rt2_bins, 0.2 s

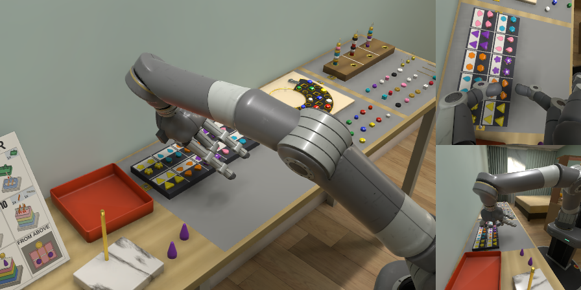R 642 -162 82, -23 -41 -88, -95 31 11, 24, tips 0 -25 158, 30 124 157, 0 23 160, -30 125 157. Base. Camera 217 899 939, 27 -76 -59, -93 -37 5

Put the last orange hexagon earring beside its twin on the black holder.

0 128 136 163 130 123 174 214 128 128 128 128 128 128 128 128 128 128 128 128 128 128 128
